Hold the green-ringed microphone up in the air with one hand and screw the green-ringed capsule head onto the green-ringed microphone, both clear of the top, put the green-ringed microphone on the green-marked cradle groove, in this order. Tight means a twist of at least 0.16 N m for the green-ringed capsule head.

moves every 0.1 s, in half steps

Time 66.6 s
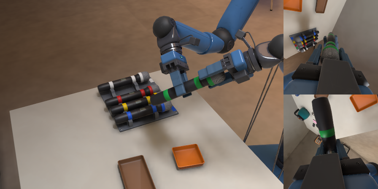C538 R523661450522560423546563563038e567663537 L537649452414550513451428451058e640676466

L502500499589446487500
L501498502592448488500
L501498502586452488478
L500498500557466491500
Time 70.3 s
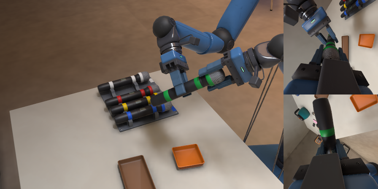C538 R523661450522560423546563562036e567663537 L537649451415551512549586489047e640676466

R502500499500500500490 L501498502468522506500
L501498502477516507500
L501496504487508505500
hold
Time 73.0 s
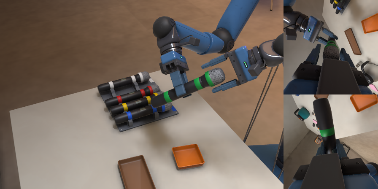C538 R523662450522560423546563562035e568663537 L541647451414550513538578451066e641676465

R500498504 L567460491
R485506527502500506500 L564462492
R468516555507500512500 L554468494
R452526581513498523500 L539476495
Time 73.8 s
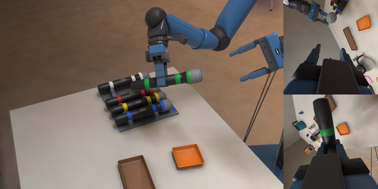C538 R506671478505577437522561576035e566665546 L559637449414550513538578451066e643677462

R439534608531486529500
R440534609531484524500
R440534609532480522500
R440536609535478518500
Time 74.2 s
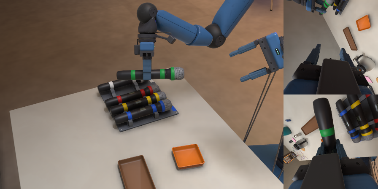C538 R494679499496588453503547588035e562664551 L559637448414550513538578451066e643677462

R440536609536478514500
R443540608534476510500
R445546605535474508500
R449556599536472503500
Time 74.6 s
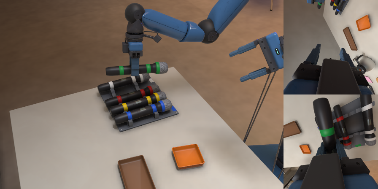C538 R480689525493597479480520596035e556661555 L559637449414550513538578451066e643677462

R453566594534472500500
R463568575527476498500
R472564556521482498500
R482550537
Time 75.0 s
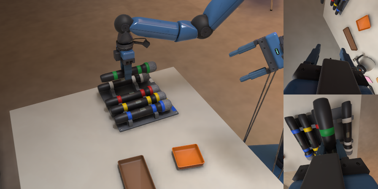C538 R471704542497600498463501593035e551657558 L558637449414550513538578451066e643677462

R490534523504498500500
R495518510
hold
hold
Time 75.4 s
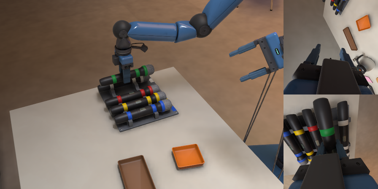C538 R470710545497600500462499592035e550656559 L558637449414550513538578451066e643677462

hold
R502514499
R502534499498500501500
R504550499
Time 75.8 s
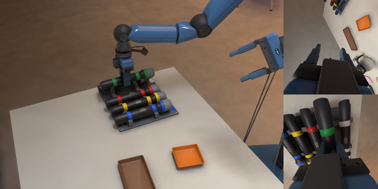C538 R470715545497600499462500592035e551657559 L559637449414550513538578451066e643677462

R502556499
R502550499
R502538499
R502524499
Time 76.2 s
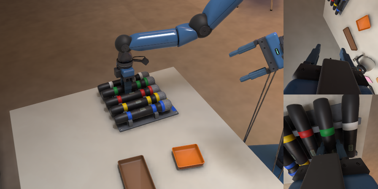C538 R470726544497600499462500592035e550657559 L558637449414550513538578451066e643677462

R500512500
hold
R502498499
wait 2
R502500499500500500515
hold
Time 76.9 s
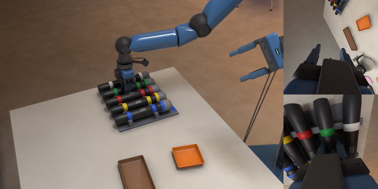C538 R470727544496600499462500592035e550656559 L558637449414550513538578451066e643677462

hold
hold
hold
hold
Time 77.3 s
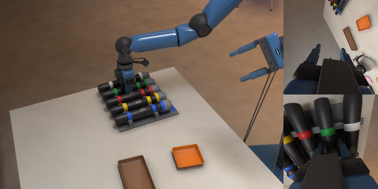C538 R470727544496600499462500592050e550656558 L559637449414550513538578451066e643677462

R501486502
R501464502
R498438501
R500418500
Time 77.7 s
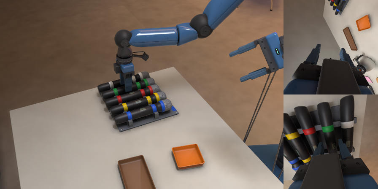C538 R470717544496600499462500592050e551657559 L559637449414550513538578451066e643677462

R500414500
R500424500
R500440500
R500456500
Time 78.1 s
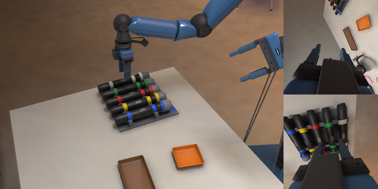C538 R470703544496600499462499592050e550657559 L559637449414550513538578451066e643677462

R500472500
hold
hold
hold
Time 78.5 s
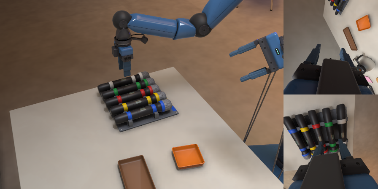C538 R470700544496600499462500592050e550656559 L559637449414550513538578451066e643677462

hold
hold
hold
hold
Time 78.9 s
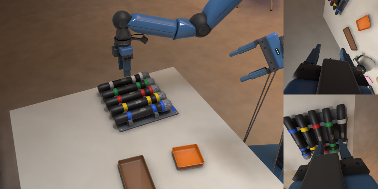C538 R470700544496600499462500592050e550656559 L559637449414550513538578451066e643677462

hold
hold
hold
hold
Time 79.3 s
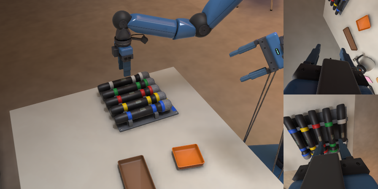C538 R470700544496600499462500592050e550656559 L559637449414550513538578451066e643677462

done
